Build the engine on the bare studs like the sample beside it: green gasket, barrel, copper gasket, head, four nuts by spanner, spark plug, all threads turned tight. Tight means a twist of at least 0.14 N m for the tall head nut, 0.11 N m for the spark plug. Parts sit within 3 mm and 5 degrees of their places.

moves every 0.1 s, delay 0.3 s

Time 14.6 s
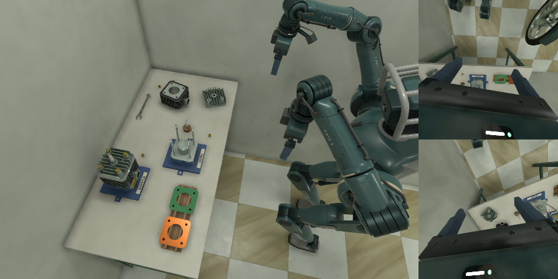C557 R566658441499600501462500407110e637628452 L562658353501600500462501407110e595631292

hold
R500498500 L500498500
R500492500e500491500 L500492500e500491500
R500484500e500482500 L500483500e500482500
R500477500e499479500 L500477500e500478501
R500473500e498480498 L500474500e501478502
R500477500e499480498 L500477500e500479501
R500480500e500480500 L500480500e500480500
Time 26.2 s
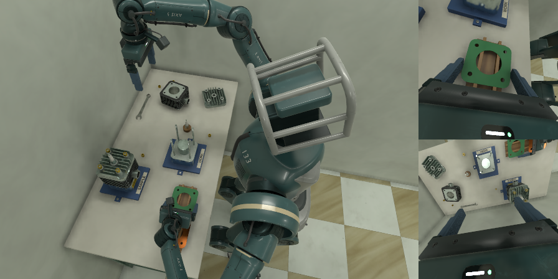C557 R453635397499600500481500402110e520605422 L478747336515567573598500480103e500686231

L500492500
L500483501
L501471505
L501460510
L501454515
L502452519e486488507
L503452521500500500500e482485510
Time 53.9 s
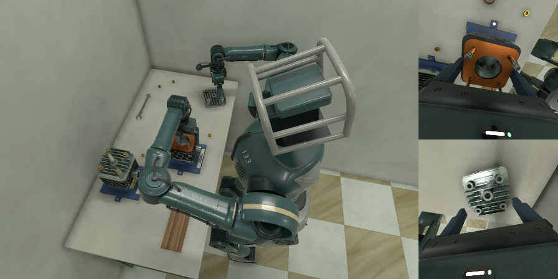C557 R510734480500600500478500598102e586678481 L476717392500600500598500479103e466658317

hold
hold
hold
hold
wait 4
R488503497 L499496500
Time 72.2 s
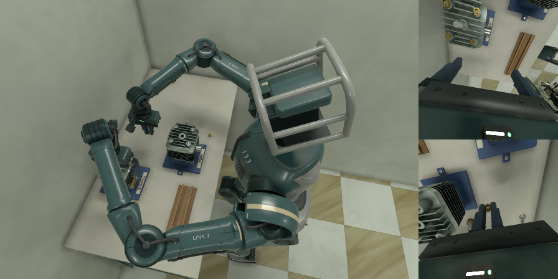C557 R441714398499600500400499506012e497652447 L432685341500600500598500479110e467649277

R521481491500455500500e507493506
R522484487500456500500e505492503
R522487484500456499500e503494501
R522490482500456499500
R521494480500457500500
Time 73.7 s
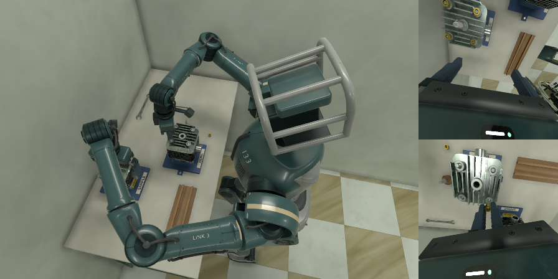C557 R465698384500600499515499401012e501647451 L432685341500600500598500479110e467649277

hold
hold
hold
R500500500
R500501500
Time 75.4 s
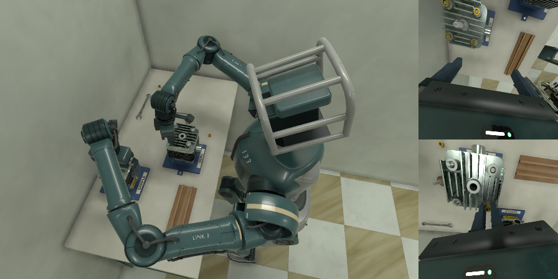C557 R465705383500600499515499401012e500651451 L431685341500600500598500479110e467649277

R500500500500524500505
R500500500500548500500
R500500500500556500500
R500500500500556500500e503489499
R500500500500556500500
R500500500500556500500
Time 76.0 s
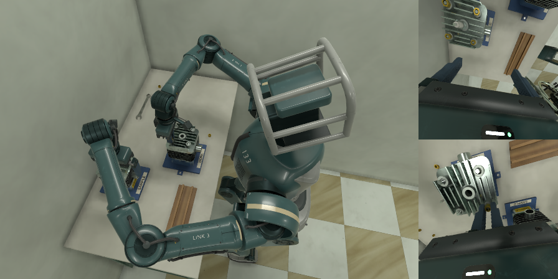C557 R465705384500600499469498405012e500650451 L432685341500600500598500479110e467649277

R500500500500557500500
R500500500500557500500e502489497
R500500499500557500500
R500500499500557500500
R500500499500556500500
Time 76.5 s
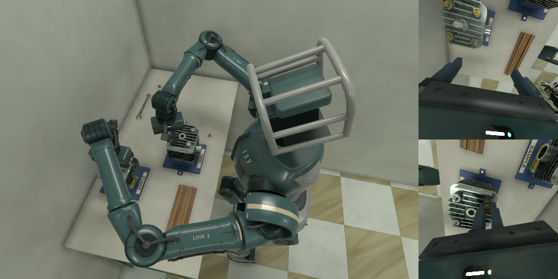C557 R465705384499600499401499483012e501646451 L432685341500600500598500479110e467649277

R500500499500556500500e502488495
R500500499500557500500
R500500499500557500500
R500500499500557500500
R499500499500557500500e503486492
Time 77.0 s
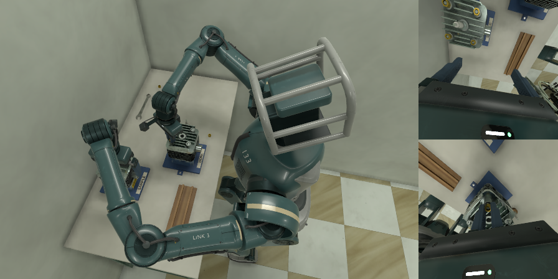C557 R466706384499600500439499579012e503640449 L432685341500600500598500479110e467649277

R499500499500556500500
R499500499500556500500
R499500499500557500500
R499500499500557500500
R499500499500557500500e505484490
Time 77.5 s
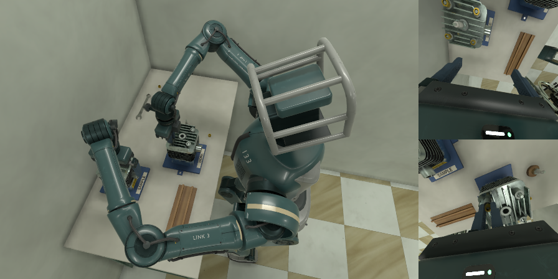C557 R466706384500600500542500591012e504633446 L432685341500600500598500479110e467649277

R499500499500553500500
R499500499500532500500
R500499499500511500500
hold
hold
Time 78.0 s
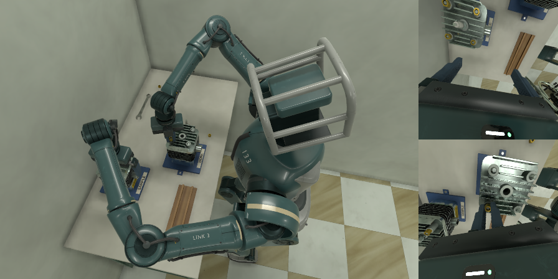C557 R466706384500600500599500512012e507625441 L432685341500600500598500479110e467649277

R500499499500499500510
R500499499500499500509
hold
hold
R500501500500496500500
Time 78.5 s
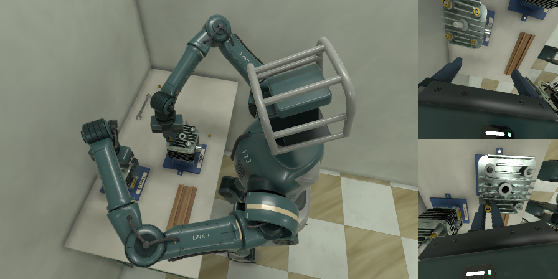C557 R465706383500600500600500508018e507625441 L431685341500600500598500479110e467649277

R500500500500476500500
R500500501500454500500
R500500501500445500500
R500500501500444500500
R500499500500444500500
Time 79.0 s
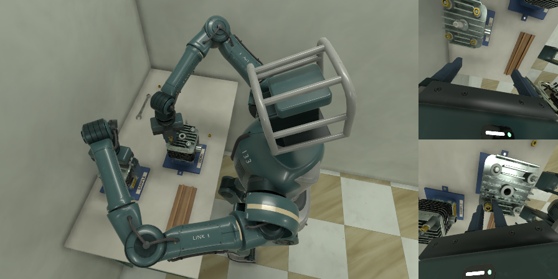C557 R465705383500600500594500534021e506626442 L432685341500600500598500479110e467649277

R500499500500443500500e497511505
R500499501500443500500
R500500501500443500500
R500500500500444500500
R500500500500443500500e497509503
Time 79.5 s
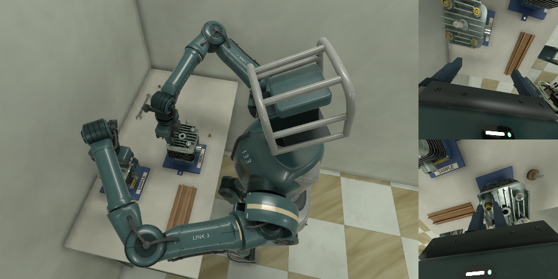C557 R465705383500600500514500599021e504634446 L431685341500600500598500479110e467649277

R500500500500443500500
R500500500500443500500
R499500500500444500500
R500500500500444500500e498508502
R500500500500443500500
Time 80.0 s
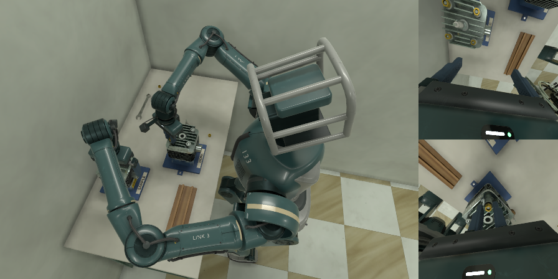C557 R465705383499600500419499559021e503640449 L432685341500600500598500479110e467649277

R500500500500443500500
R500500500500443500500
R500501500500443500500e498508501
R500501500500443500500
R500500500500443500500
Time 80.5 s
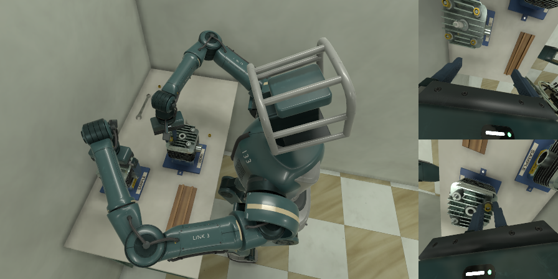C557 R465705383499600499410498456021e501646451 L432685341500600500598500479110e467649277

R500500500500444500500e498506500
R500500500500444500500
R500500500501443500500
R500500500501447500488
R500500500501467500500
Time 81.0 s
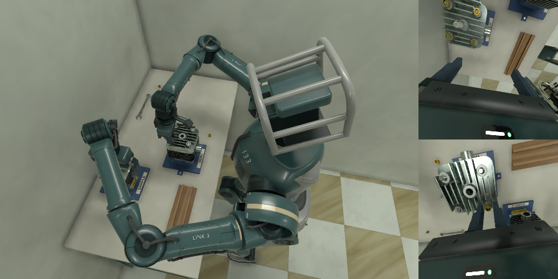C557 R465705383499600498497498400021e500650452 L431685341500600500598500479110e467649277

hold
R500500500500498500500
R500500500500504500500
R500500500500524500496e502493500
R500500500500546500500
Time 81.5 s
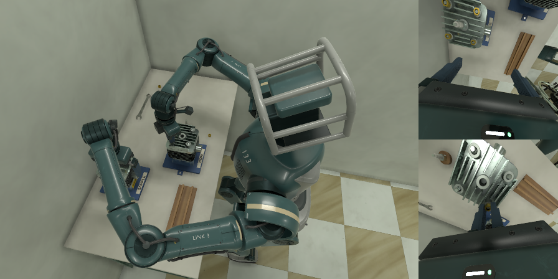C557 R465705383500600500556500417012e499653451 L431685341500600500598500479110e467649277

R500500500500555500500
R500500500500556500500
R500500500500557500500
R500500500500557500500e502490498
R500500500500557500500
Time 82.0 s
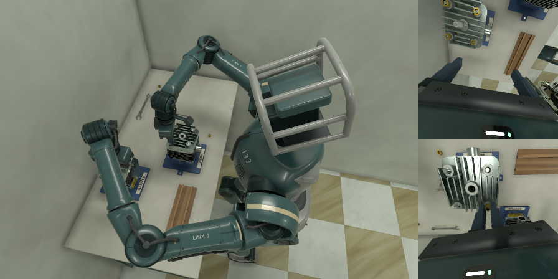C557 R465705383500600499491499400012e500651451 L431685341500600500598500479110e467649277

R500500499500556501500
R500500499500556500500
R500500499500557500500e502489497
R500500499500557500500
R500500499500557500500
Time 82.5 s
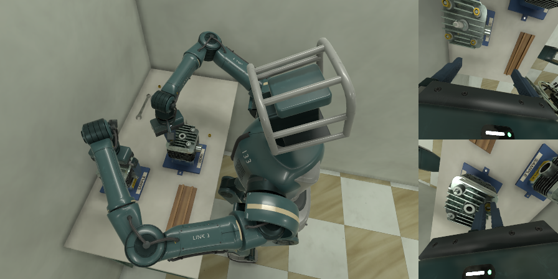C557 R465705384499600500408499461012e501647451 L432685341500600500598500479110e467649277

R500500499500557500500
R499500499500556500500e503488496
R499500499500557500500
R499500499500557501500
R499500499500557501500
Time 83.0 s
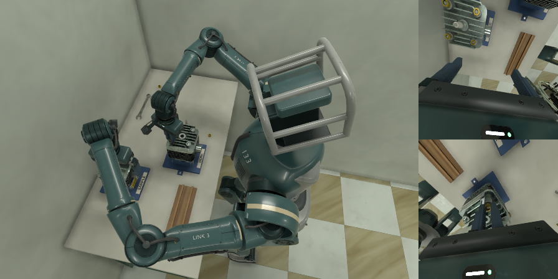C557 R466705384500600500423500564012e502642449 L432685341500600500598500479110e467649277

R499500499500556500500e503486493
R499500499500557500500
R499500499500556500500
R499500499500557500500
R499500499500557500500
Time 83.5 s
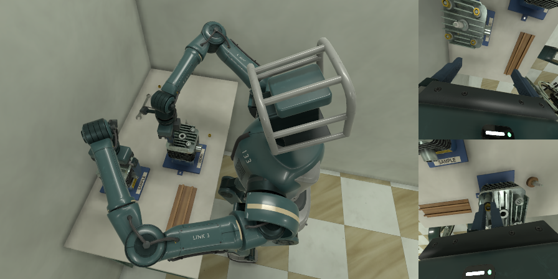C557 R466705384500600500520500598012e504635447 L432685341500600500598500479110e467649277

R499500499500557500500e505484490
R499500499500553500500
R500500499500533500500
R500500499500511500500
hold
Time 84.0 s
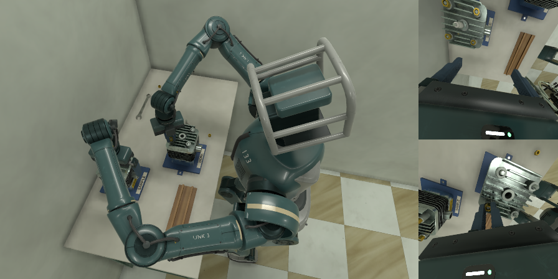C557 R466705384500600499596500528012e506627443 L432685341500600500598500479110e467649277

hold
R500500499500499500510
R500500499500499500509
R500500500
R500500501500500500500
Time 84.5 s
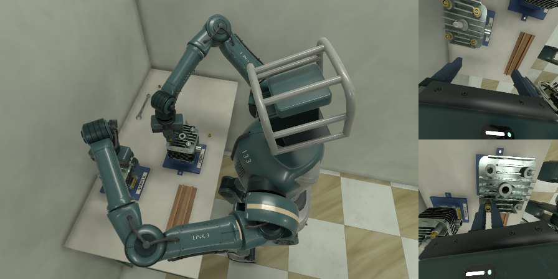C557 R465705384500600499600500509014e507625442 L432685341500600500598500479110e467649277

R500500501500487500500
R500500500500464500500
R500500500500448500500
R500500500500444500500
R500500500500444500500
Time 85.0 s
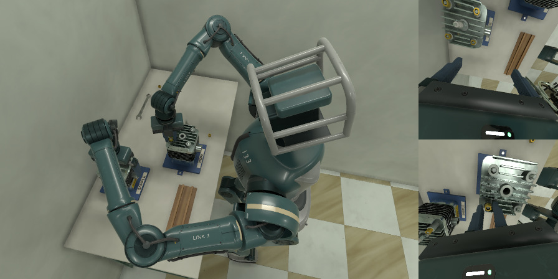C557 R466705383500600499597500525021e507626442 L432685341500600500598500479110e467649277

R499500500500443500500e496511505
R500500500500443500500
R500500501500443500500
R500500501500443500500
R500500500500443500500e497510503
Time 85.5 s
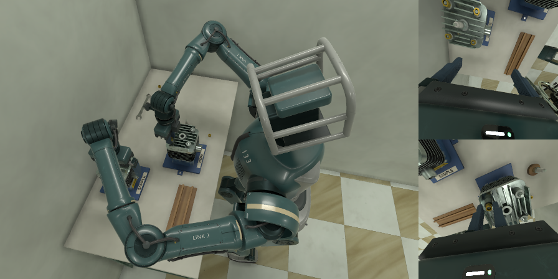C557 R465705383500600500524500597021e504633446 L431685341500600500598500479110e467649277

R500501499500443500500
R500500500500443500500
R500500501500443500500
R500500500500444500500e498508502
R500500500500443500500
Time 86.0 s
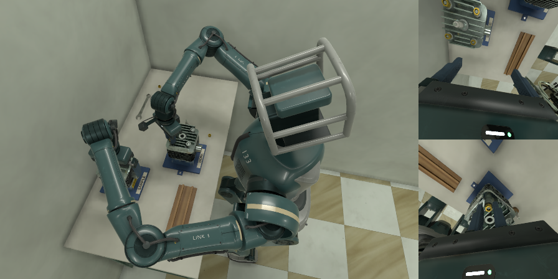C557 R465705383500600500425500566021e502640449 L432685341500600500598500479110e467649277

R500500500500443500500
R500500500500443500500e498508502
R500501500500443499500
R500500500500443499500
R500500500500443500500e499507501
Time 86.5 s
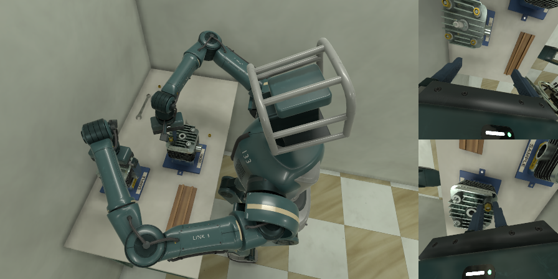C557 R465705383499600500407499464021e501646450 L431685341500600500598500479110e467649277

R500500500500443500500
R500500500500443500500
R500500500500443500500e498506500
R500501500500443500500
R500501500500456500488
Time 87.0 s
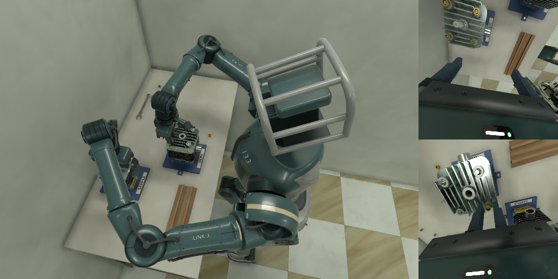C557 R465705383499600499489499401021e500650451 L432685341500600500598500479110e467649277

R500500500500479500500
hold
hold
hold
R500500500500501500496
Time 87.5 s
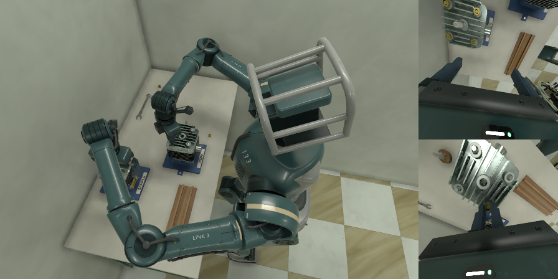C557 R465705383499600499558500419013e499654451 L431685341500600500598500479110e467649277

R500500500500513500500
R500500500500536500500
R500500500500552500500e501491498
R500500500500556500500
R500500500500557500500
R500500500500557500500
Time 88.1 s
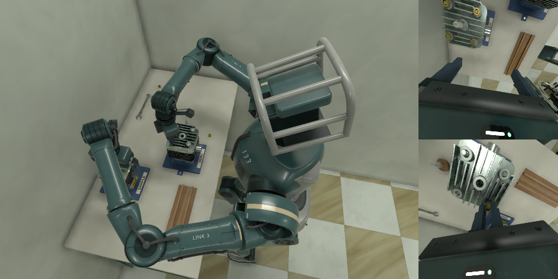C557 R465705383499600499535500406012e499653451 L432685341500600500598500479110e467649277

R500500500500557500500e502490498
R500500500500557500500
R500500499500557500500
R500500499500556500500
R500500499500557500500e503489498
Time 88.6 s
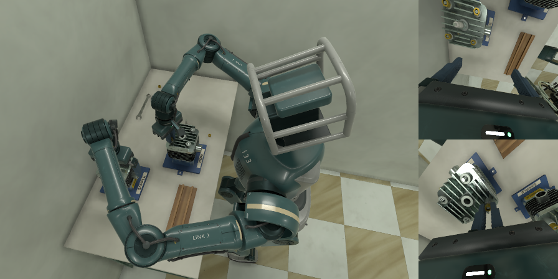C557 R465705384499600500433499425012e500648451 L432685341500600500598500479110e467649277

R500500499500557500500
R500500499500557500500
R500500499500557500500
R500500499500557500500e503487496
R499499499500556501500
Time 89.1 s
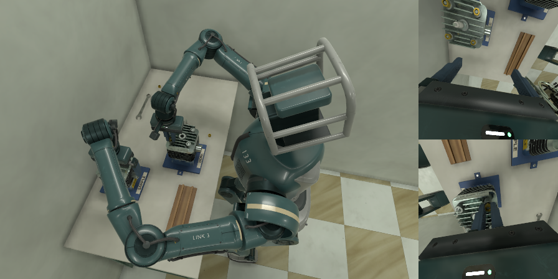C557 R466705384500600500403500524012e502643450 L432685341500600500598500479110e467649277

R499499499500557501500
R499499499500558500500
R499499499500557500500
R499499499500557501500e505485494
R499499499500557501500
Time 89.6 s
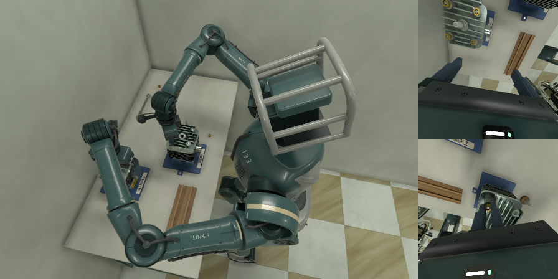C557 R466705384500600500477500597012e503637448 L432685341500600500598500479110e467649277

R499499499500556500500
R499499499500557500500
R500499499500556500500e505484490
R500499499500543500500
R500499499500521500500
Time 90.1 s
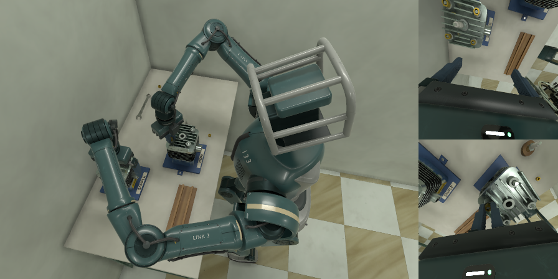C557 R466706384500600500576500565012e505631445 L432685341500600500598500479110e467649277

hold
hold
R500499499500500500510
R500499499500500500509
hold
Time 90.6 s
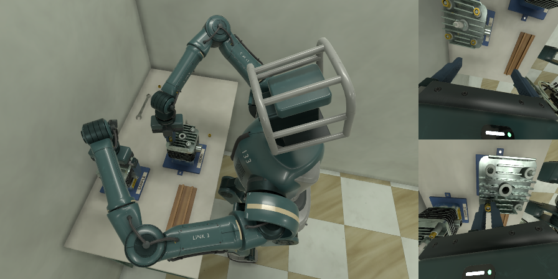C557 R465706384500600500600500510012e507626442 L431685341500600500598500479110e467649277

hold
R500500501500496500500
R500500500500477500500
R500501500500456500500
R500501501500447500500
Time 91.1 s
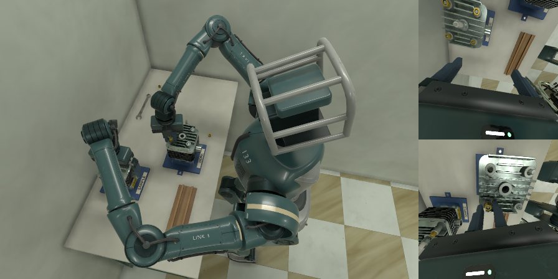C557 R465705383500600500600500510021e507626442 L431685341500600500598500479110e467649277

R500500501500445500500
R500500500500445500500
R500500500500446500500e497510504
R500500500500446500500
R500500500500445500500
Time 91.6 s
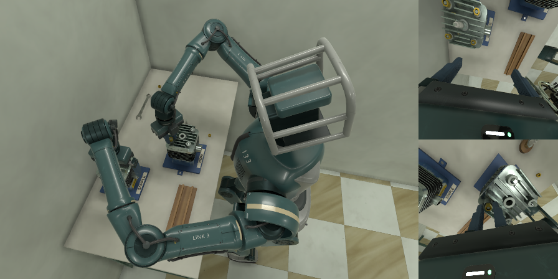C557 R465705384500600500565500576021e505632446 L431685341500600500598500479110e467649277

R500501500500446500500
R500500500500446500500e497509503
R500500500500446500500
R500500500500446500500
R500500500500445500500
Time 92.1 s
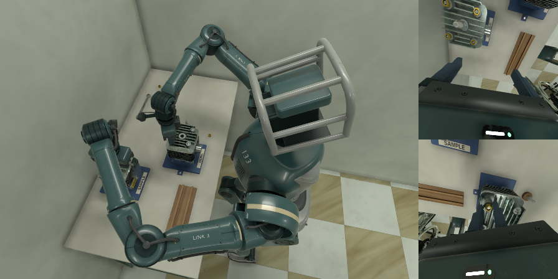C557 R465705383500600500467500594021e503639448 L431685341500600500598500479110e467649277

R500500501500445500500e498508502
R500500500500446499500
R500500500500446499500
R499501500500445500500e499507502
R500501500500446500500
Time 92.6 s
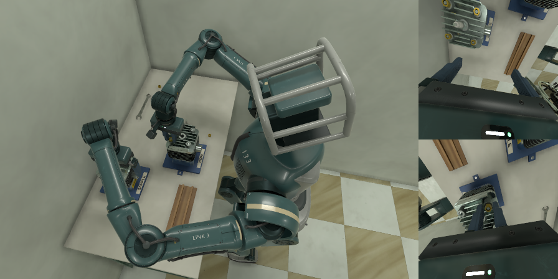C557 R465705383499600500402499518021e501644450 L431685341500600500598500479110e467649277

R500500500500446500500
R500500500500449500488
R500500500500469500500
R500500500500490500500
hold
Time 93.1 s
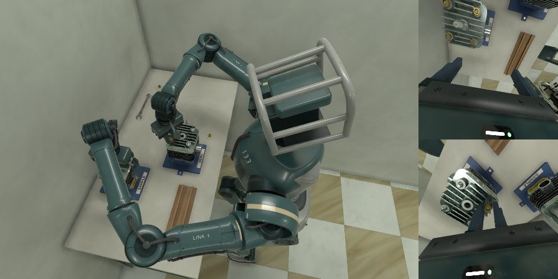C557 R465706383499600500435499424021e500649451 L432685341500600500598500479110e467649277

R500500500500504500500
R500500500500523500496e501494499
R500500500500544500500
R500500500500553500500
R500500500500555500500
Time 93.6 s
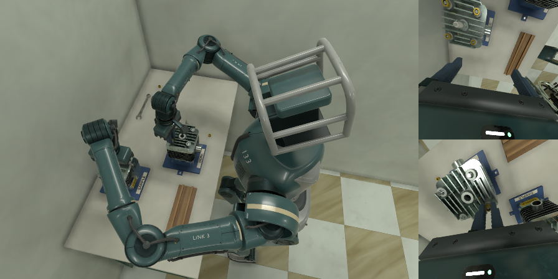C557 R465706383499600500456499410012e500650451 L432685341500600500598500479110e467649277

R500500499500555500500e502489497
R500500499500554500500
R500500499500555500500
R500500499500555500500
R500500499500555500500e503489497
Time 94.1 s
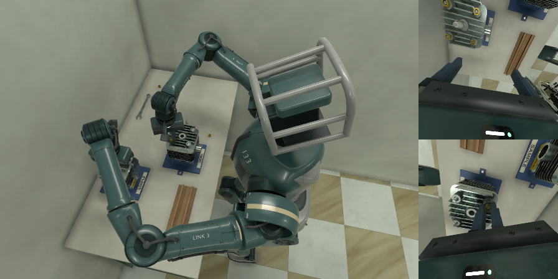C557 R465706384500600500401500483012e501646450 L432685341500600500598500479110e467649277

R500500499500555501500
R500499499500554501500
R500499499500554500500
R500499499500555500500e503488495
R500499499500555500500
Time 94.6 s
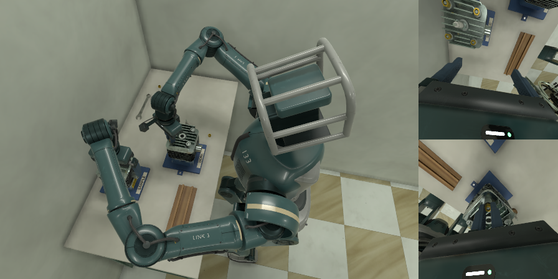C557 R466706384500600500437500578012e502640449 L432685341500600500598500479110e467649277

R500499499500555500500
R500499499500555500500
R500499499500555500500e504485493
R500499499500555500500
R500499499500554500500
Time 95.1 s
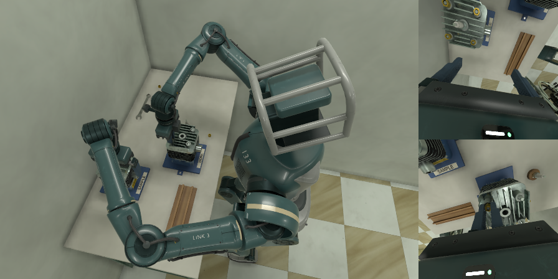C557 R466706384500600500536500593012e504635447 L431685341500600500598500479110e467649277

R500499499500551500500
R500499499500532500500
hold
hold
hold
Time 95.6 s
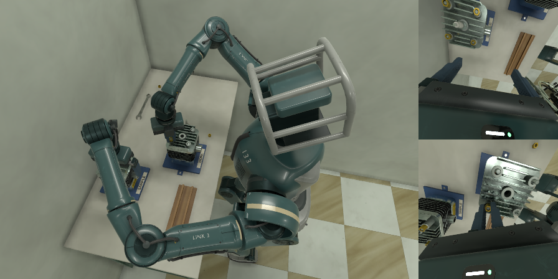C557 R465706384500600499598500518012e506627443 L431685341500600500598500479110e467649277

R500499499500500500510
R500499499500500500509
hold
hold
R500500501500486500500
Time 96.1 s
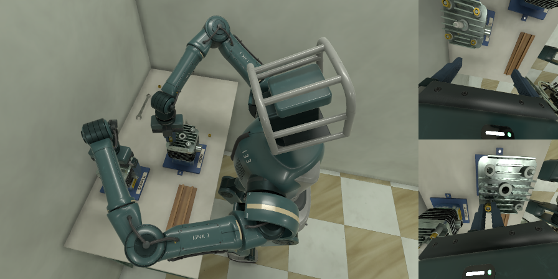C557 R465706383500600499600500508018e507627443 L431685341500600500598500479110e467649277

R500500500500463500500
R500501500500449500500e496511506
R499501501500444500500
R500500500500443500500
R500500500500443500500
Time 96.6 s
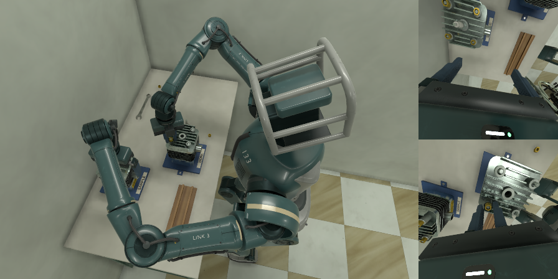C557 R465706383500600499590500543021e506629444 L432685341500600500598500479110e467649277

R500500500500443500500
R500500500500443500500e498510505
R500500500500444500500
R500500501500443500500
R500500500500443500500
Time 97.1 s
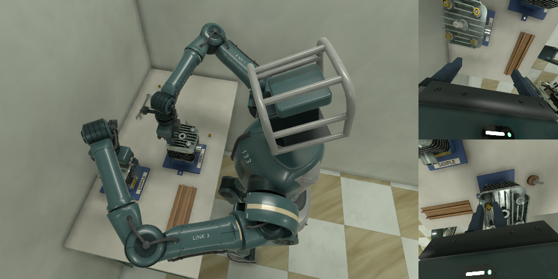C557 R465706383500600500503500600021e503636447 L431685341500600500598500479110e467649277

R500501500500444500500e498509503
R500500500500443500500
R500500500500443500500
R500500500500443500500e498508502
R500500500500443500500
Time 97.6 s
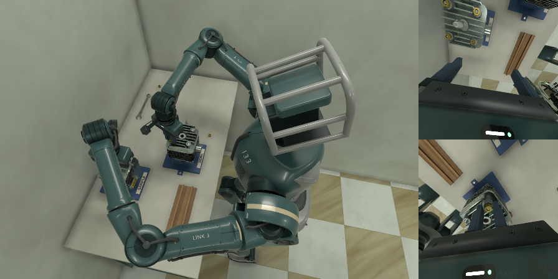C557 R465706383500600500413500549021e502642449 L431685341500600500598500479110e467649277

R500500500500443500500
R500501500500443499500
R500501500500444499500e498506500
R500500500500443500500
R500500500500443500500
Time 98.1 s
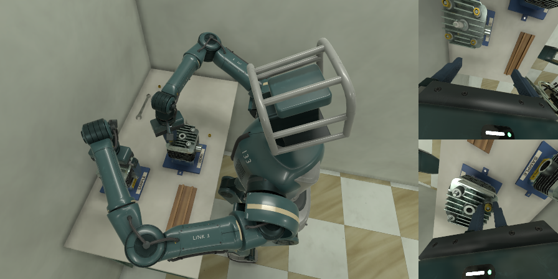C557 R465706383499600500416499445021e501647451 L432685341500600500598500479110e467649277

R500500500500443500500
R500500500500443500500e499505501
R500500500500444500500
R500500500500456500488
R500500500500479500500
